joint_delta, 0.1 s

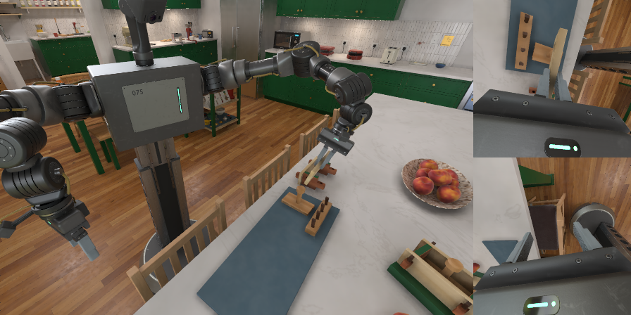R joints 116 54 -115 127 -72 3 -132, 453 -329 173, 15 6 -99, -90 -40 -16, 80. L joints 114 45 -130 71 -69 48 47, 563 410 195, -11 -41 -91, -93 -29 24, 11. Torso joints 831. Base. Camera 936 -208 667, -68 47 -56, 56 83 1

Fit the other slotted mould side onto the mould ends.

L498530461462515484416489 B500500500
